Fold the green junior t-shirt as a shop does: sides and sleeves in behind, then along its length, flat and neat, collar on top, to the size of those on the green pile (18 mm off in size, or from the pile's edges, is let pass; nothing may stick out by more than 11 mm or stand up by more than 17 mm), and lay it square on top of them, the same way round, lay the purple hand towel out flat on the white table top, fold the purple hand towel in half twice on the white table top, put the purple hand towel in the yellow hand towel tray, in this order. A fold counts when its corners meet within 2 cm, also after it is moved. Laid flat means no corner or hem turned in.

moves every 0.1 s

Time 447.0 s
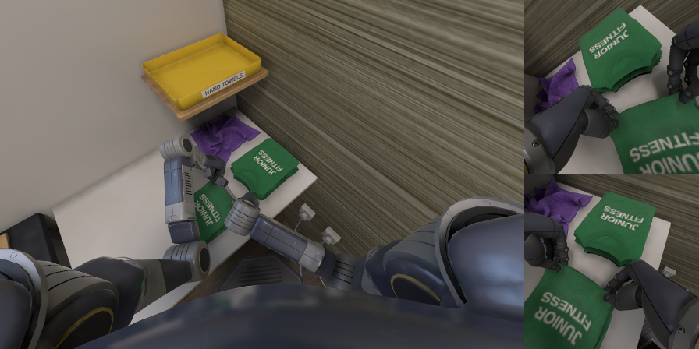C559 R477660313446584509564534568001t515538625i521553626m507553626r487547622l472549609e553630255 L456660339486596477433473430001t515463624i521446626m501447626r487452622l472451610e454626263 E494560

R506488503505507505500 L507488504503502507500
R507488503505506505500 L507488505502502507500
R508489504504505504500 L508489506502502506500
R508491505503504502500 L509491506502501504500
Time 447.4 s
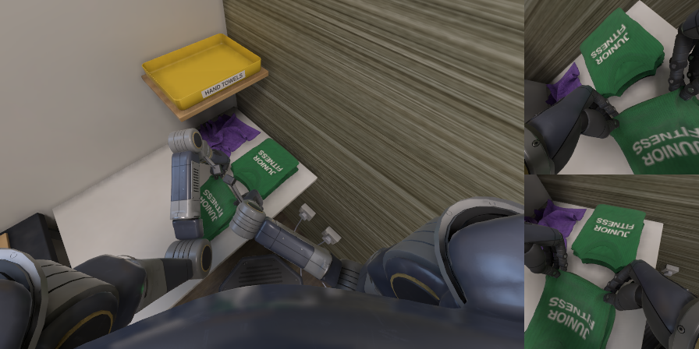C559 R480655315442579519568534565001t515538625i521553626m507553626r487547622l472549609e555629251 L459655342476595481434469431001t515463624i521446626m501447626r487452622l472451610e455626265 E494560

R509493506 L509493506501501502500
R510494507 L509495507
R510495509 L510496508
R511496509 L511496509
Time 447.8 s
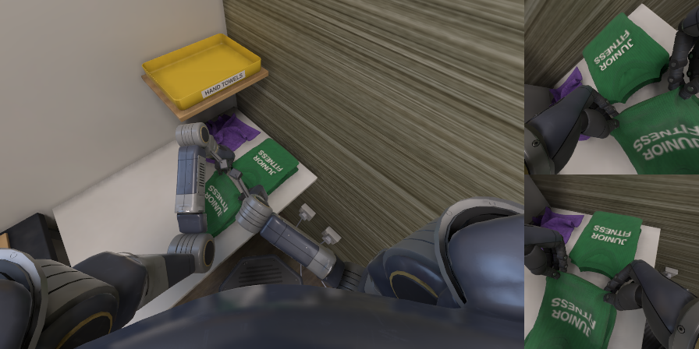C559 R484653319442579520569534564001t515538625i521553626m507553626r487547622l472549609e556629249 L463653345475595481434469432001t515463624i521446626m501447626r487452622l472451610e457624268 E494560

R512496509501500500500 L512496510
R513496510 L513496510
R514496511501500499500 L514496510
R514497511 L514497511e509494510
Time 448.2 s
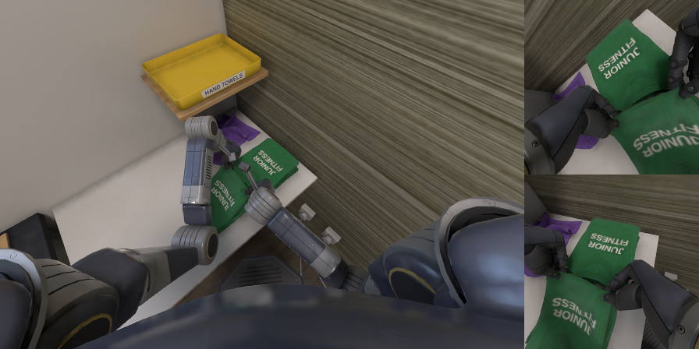C559 R490651324443579521569533565001t515538625i521553626m507553626r487547622l472549609e556629247 L469651350475595481434469432001t515463624i521446626m501447626r487452622l472451610e459622273 E494560

R514498510501501499500 L514498511
R513498510 L513498510
R508498506501500499500 L508498506
hold
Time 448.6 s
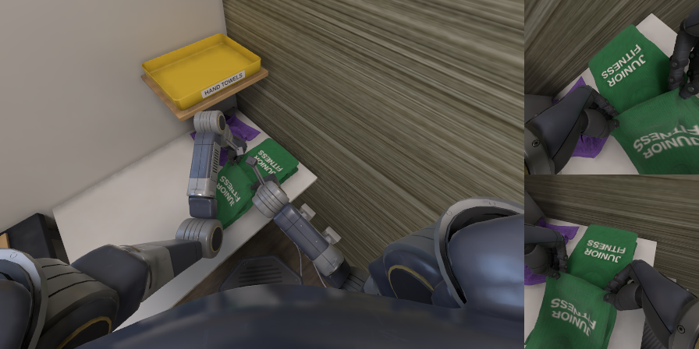C560 R494651328444580522569531565001t515538625i521553626m507553626r487547622l472549609e556629246 L473651354475595481434469432001t515463624i521446626m501447626r487452622l472451610e462620276 E494560

hold
hold
hold
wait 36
R501500500 L501499500
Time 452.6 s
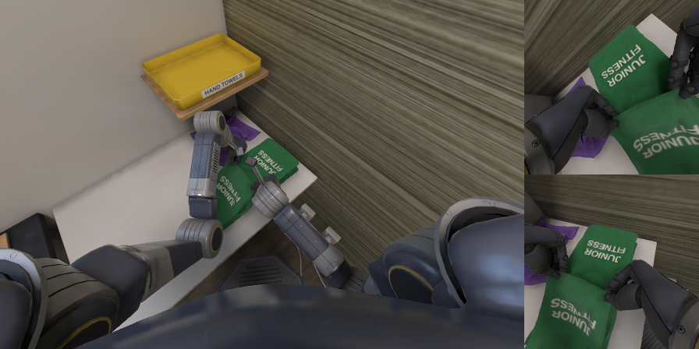C560 R494651328444580522570531565001t515538625i521553626m507553626r487547622l472549609e556629246 L473651354475595481434469432001t515463624i521446626m501447626r487452622l472451610e462620276 E494560

R505500504 L505499504
R511499509 L511499509
R514499511501500499500 L513500511
R513500510 L514500511501500500500
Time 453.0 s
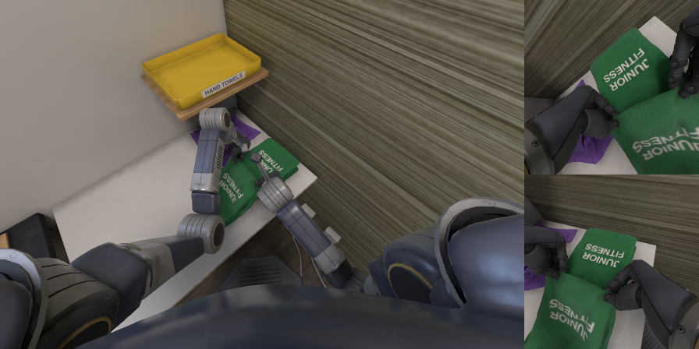C560 R498651331444580522570530565001t515538625i521553626m507553627r487547622l472549609e556629246 L477651358475595481434469432001t515462624i521446626m501447626r487452622l472451610e463618279 E494560

R513500510 L513500510
R513500510501500500500 L513499510
R513500510501500499500 L513500510501499499500
R513500511501500499500 L513500511
